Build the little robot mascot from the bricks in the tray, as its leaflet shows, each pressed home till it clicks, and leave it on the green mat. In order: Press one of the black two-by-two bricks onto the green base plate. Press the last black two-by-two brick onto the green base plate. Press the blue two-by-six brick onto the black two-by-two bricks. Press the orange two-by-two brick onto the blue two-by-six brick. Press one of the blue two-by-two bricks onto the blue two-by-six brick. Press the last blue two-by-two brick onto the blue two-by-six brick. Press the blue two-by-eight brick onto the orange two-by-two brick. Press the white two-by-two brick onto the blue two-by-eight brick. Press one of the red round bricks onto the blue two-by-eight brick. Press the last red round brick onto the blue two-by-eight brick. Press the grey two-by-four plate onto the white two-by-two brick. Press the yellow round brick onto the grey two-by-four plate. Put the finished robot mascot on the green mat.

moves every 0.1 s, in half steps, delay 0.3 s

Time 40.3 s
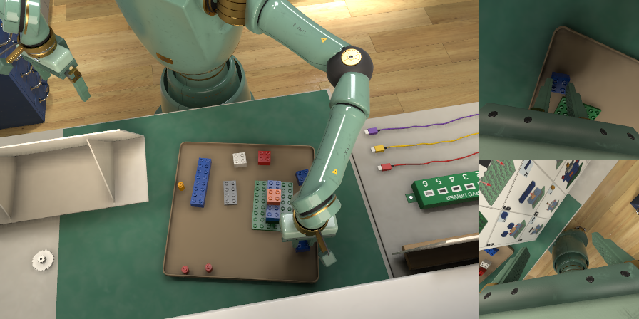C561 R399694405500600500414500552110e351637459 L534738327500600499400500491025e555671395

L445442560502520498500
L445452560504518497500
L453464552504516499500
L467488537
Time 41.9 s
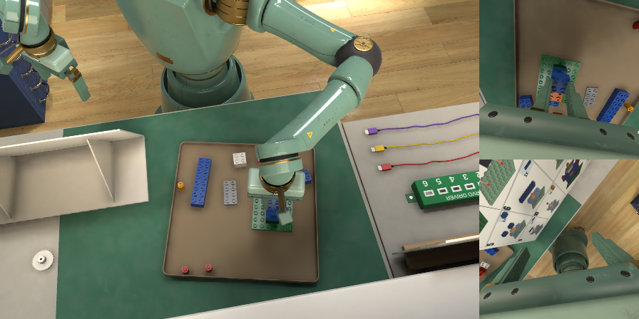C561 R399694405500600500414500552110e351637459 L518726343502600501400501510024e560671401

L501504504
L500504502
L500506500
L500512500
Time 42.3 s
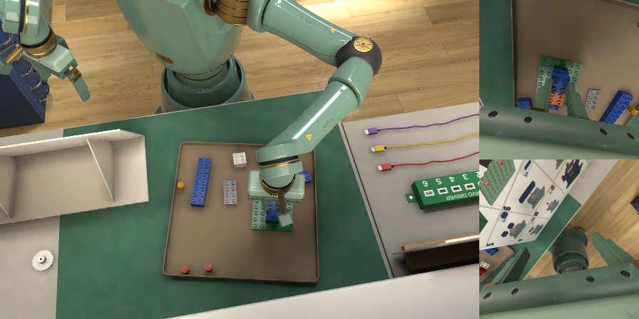C561 R399694405500600500414500552110e351637459 L518728343501600500400501509024e560671401

L500520500
L500516502
hold
hold
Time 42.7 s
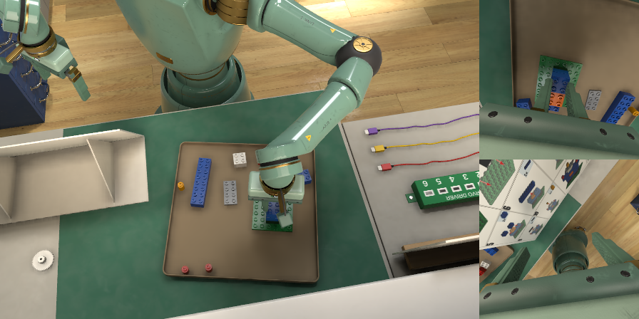C561 R399693406500600499414500551110e351637459 L518729343501600500400501509025e560671401

hold
L500506500
L500500500
L500498500
L500498502500500500514
L500498502500500500505
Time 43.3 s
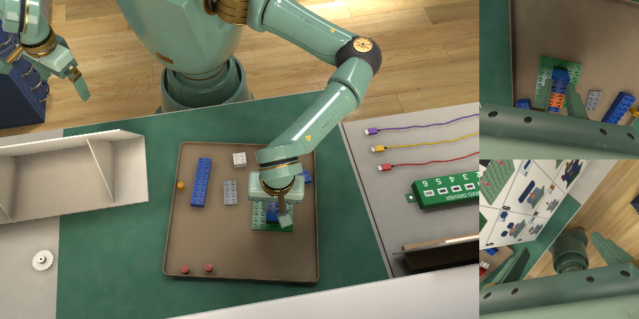C561 R399694405500600500414500552110e351637459 L518729343501600500400501509024e560671401

L500496502
L500490500
L500480502
L508460511500498500500
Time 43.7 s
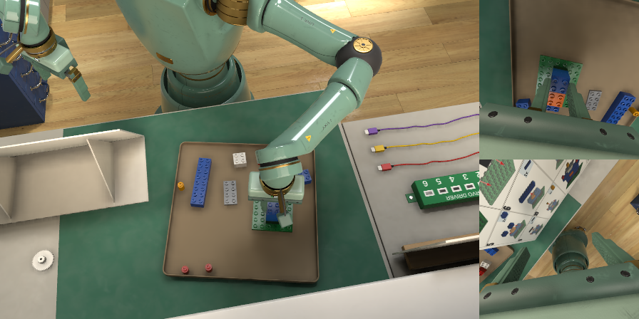C561 R399693405500600500414500552110e351637459 L518729343501600500400501510029e560671401

L519450525500496500500
L539476551500486502500
L558510574500476502500
L567532582500470500500e553532591
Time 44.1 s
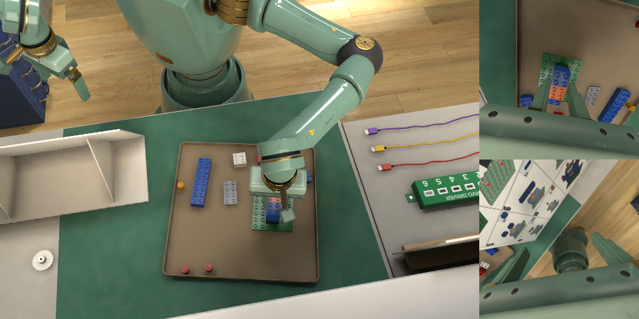C561 R399694405500600500414500552110e351637459 L520722346501600500400501508029e562671403

L563538581500470500500e543534593
L552544567502474502500e533530583
L539548551502480502500e521524565
L522544530500488500500e512518538
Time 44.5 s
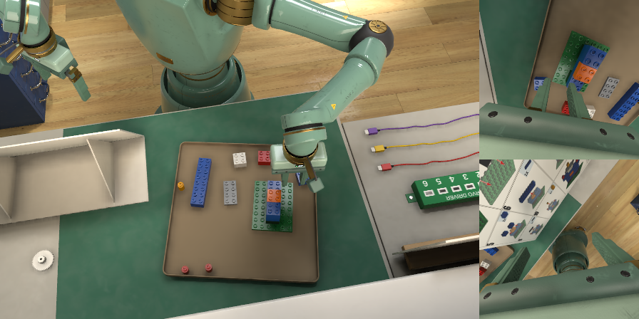C561 R399694405500600500414500552110e351637459 L532726362501600499401501488029e572678422

L508534511500496500500e505510515
L502518502e502502502
L500506502e502500500
Le500500500
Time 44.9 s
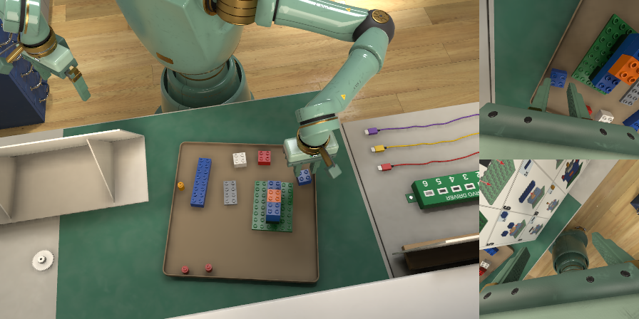C561 R399694405500600500414500552110e351637459 L538736369500600500402500478029e574682431

hold
hold
L501506504
L501516506
L501518504
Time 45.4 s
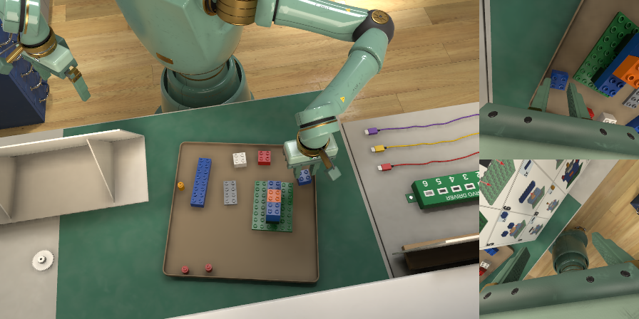C561 R399694405500600500414500552110e351637459 L538737369500600500402500479029e574682432

L500516502
hold
hold
L500502500500502500470
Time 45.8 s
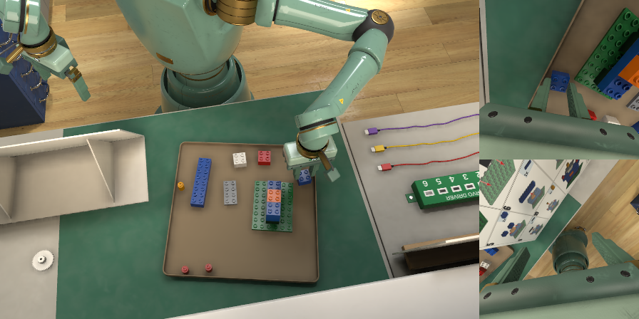C561 R399694405500600500414500552110e351637459 L538740370500600500402500479030e574682432

hold
hold
hold
hold
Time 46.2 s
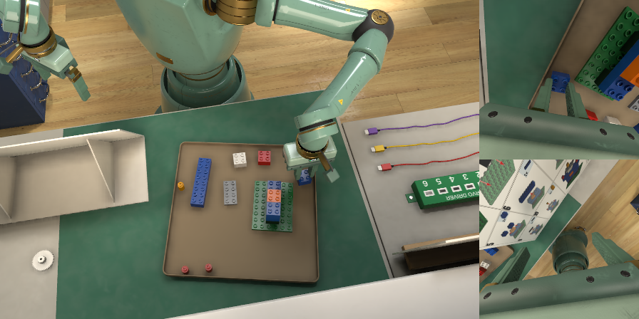C561 R399694405500600500414500552110e351637459 L538740370501600500402501480024e574682432

hold
L500490502
L498472500e500502500
L487450494500506500500
L473436487500512500500
L453438477502522498500
L439446469502530498500
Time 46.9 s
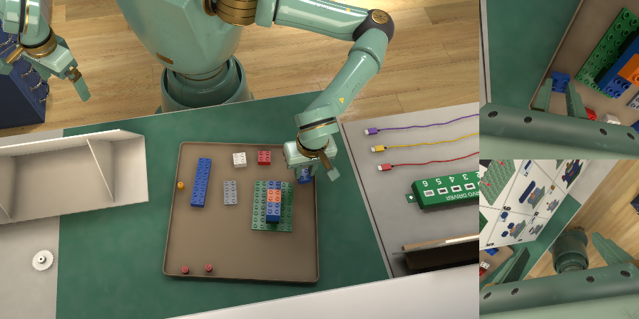C561 R399694405500600500414500552110e351637459 L537736370500600500402500480024e574681431

L434452466502532500500
L443462471502526500500
L461486479500516500500
L479508488
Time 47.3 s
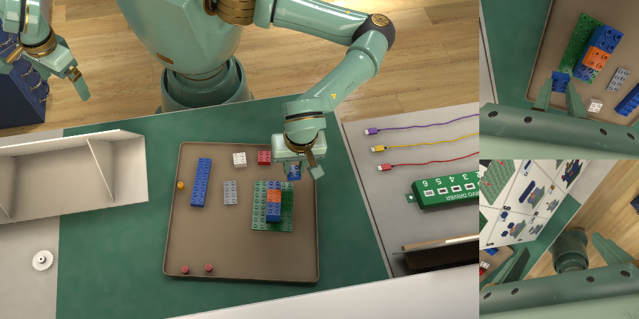C561 R399694405500600500414500552110e351637459 L527723364501600500400501498024e570675418

L491510496
hold
L500500502
hold
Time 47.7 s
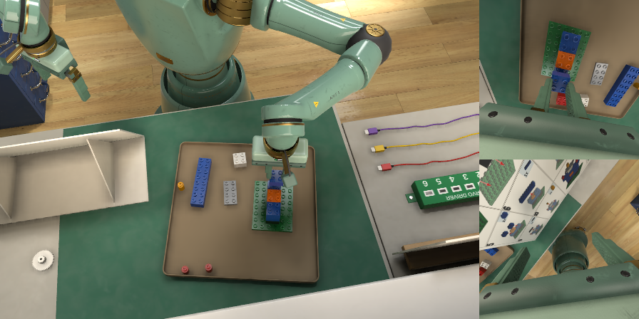C561 R399694405500600500414500551110e351637459 L519722360501600501400501508024e567674412

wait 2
L500504502
L498510502
L498518502
L500522502
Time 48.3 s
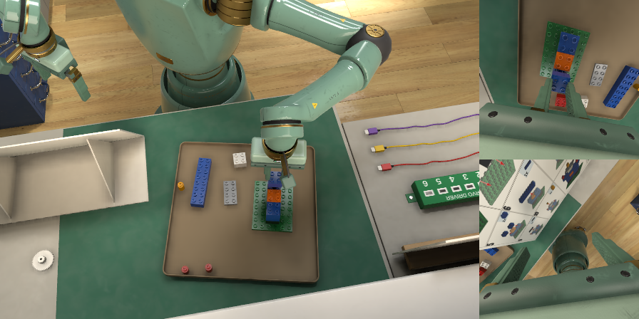C561 R399694405500600500414500552110e351637459 L519722360501600501400501508024e567674412

L500518500
L500512498
L500508498
L500504500
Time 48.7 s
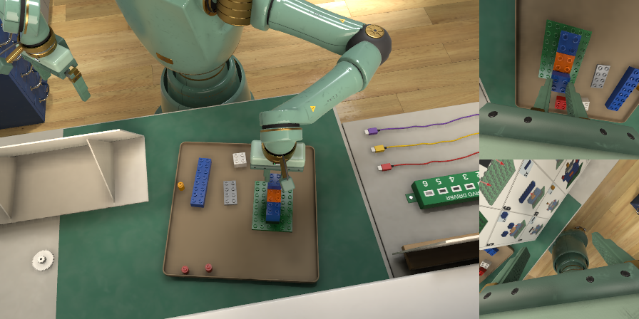C561 R399694405500600500414500552110e351637459 L519726360501600501400501508024e567674412

L500502502
L500504502
L500512500
L500518500
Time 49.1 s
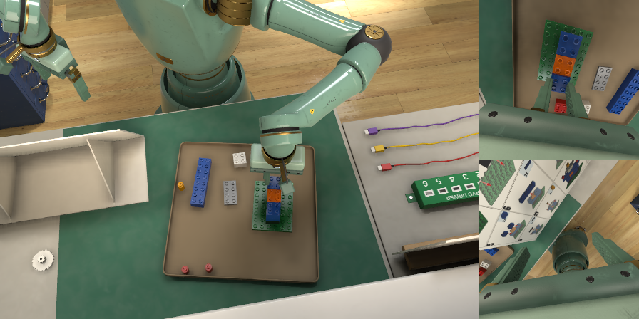C561 R399694405500600500414500552110e351637459 L519728359501600501400501508024e567674412

L502518500
hold
hold
L500506502
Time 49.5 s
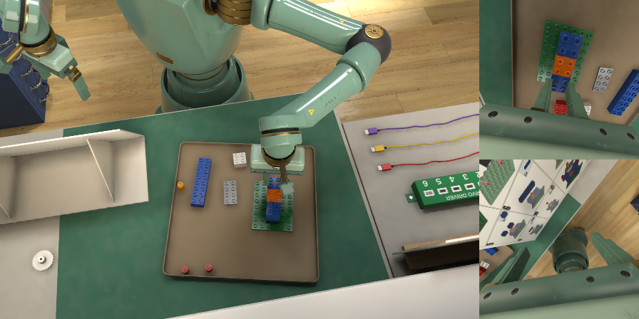C561 R399693406500600499414500551110e351637459 L519729360501600500400501508024e567674412

L500500502
L500498502
L500498502502500500515
L500498502502500500505
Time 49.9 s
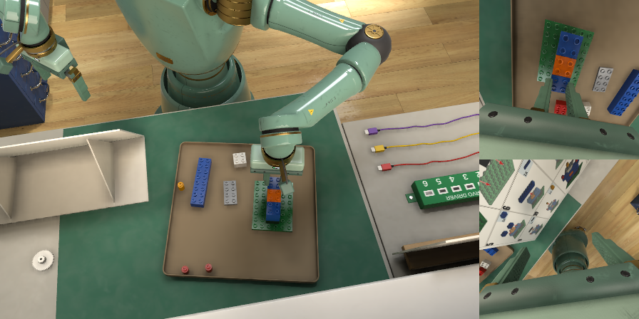C561 R399694405500600500414500552110e351637459 L519729360501600500400501508024e567674412

L500498500
hold
hold
L500490502
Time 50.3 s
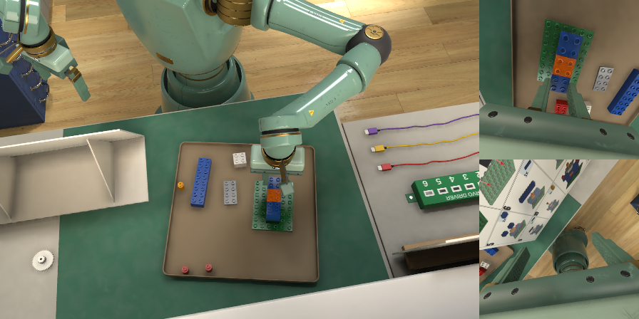C561 R399693405500600500414500552110e351637459 L519729360501600501400501508029e567674412

L498480502
L483474505
L459476508500502500500
L431494514500504500500
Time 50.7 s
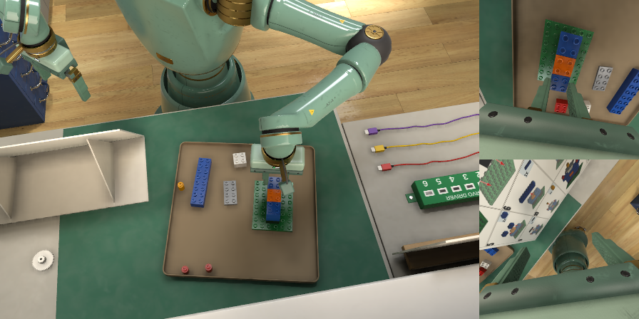C561 R399693405500600500414500552110e351637459 L519727360501600501400501508029e567674412

L412514518500504500500
L402524522500504502500
L400524522498504502500e454486442
L402524522498504502500e446484442
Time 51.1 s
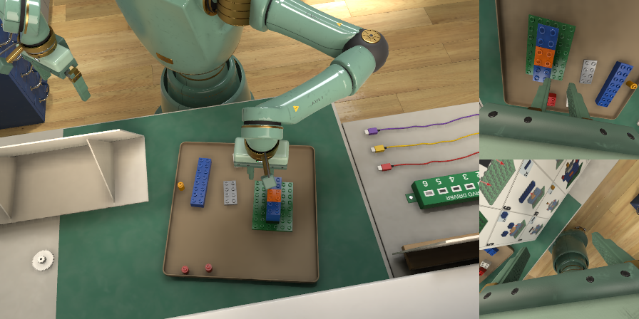C561 R399693405500600500414500552110e351637459 L505726362502600501401502510029e562672404

L406522521500504502500e437484441
L416522519500504502500
L431520514
L459522510500502502500
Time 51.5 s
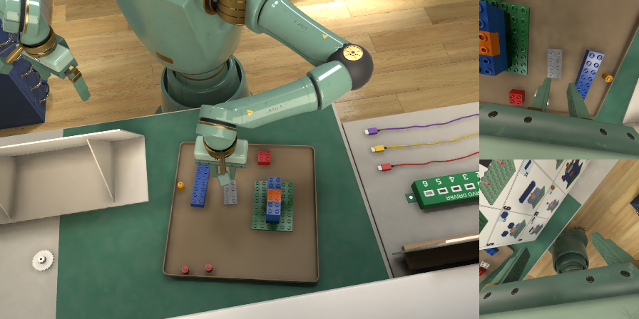C561 R399694405500600500414500552110e351637459 L484731366501600500401501513029e550669391

L481522506
L494514501
hold
hold
